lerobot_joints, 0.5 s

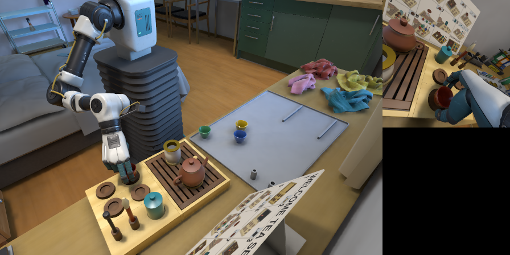R joints 1 45 113 17 -76 51, 451 -452 79, 2 0 -100, 84 -54 2, 60, tips 16 9 124, 24 84 125, 6 84 125, -10 40 60, -22 40 54. Torso joints 261. Base. Camera 925 -660 631, -51 58 -63, 77 64 -4
{"j1.pos": 0.7, "j2.pos": 45.2, "j3.pos": 113.3, "j4.pos": 17.4, "j5.pos": -75.6, "j6.pos": 50.5, "grip.pos": 62, "thumb_x.pos": 15.6, "thumb_y.pos": 9.3, "thumb_z.pos": 124.1, "index_x.pos": 24.1, "index_y.pos": 83.8, "index_z.pos": 125.3, "middle_x.pos": 6.5, "middle_y.pos": 84.2, "middle_z.pos": 125.4, "ring_x.pos": -10.1, "ring_y.pos": 39.8, "ring_z.pos": 59.7, "little_x.pos": -22.1, "little_y.pos": 40.0, "little_z.pos": 54.2, "t1.pos": 261.0, "forward.pos": 0.0, "left.pos": 0.0, "turn_left.pos": 0.0}

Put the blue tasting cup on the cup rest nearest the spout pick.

{"j1.pos": 1.1, "j2.pos": 46.9, "j3.pos": 114.8, "j4.pos": 18.9, "j5.pos": -77.3, "j6.pos": 51.5, "grip.pos": 62, "thumb_x.pos": 15.5, "thumb_y.pos": 9.6, "thumb_z.pos": 124.1, "index_x.pos": 24.1, "index_y.pos": 84.9, "index_z.pos": 125.3, "middle_x.pos": 6.5, "middle_y.pos": 84.1, "middle_z.pos": 125.4, "ring_x.pos": -10.1, "ring_y.pos": 40.1, "ring_z.pos": 64.6, "little_x.pos": -21.0, "little_y.pos": 39.0, "little_z.pos": 59.2, "t1.pos": 261.0, "forward.pos": 0.0, "left.pos": -0.1, "turn_left.pos": 0.0}
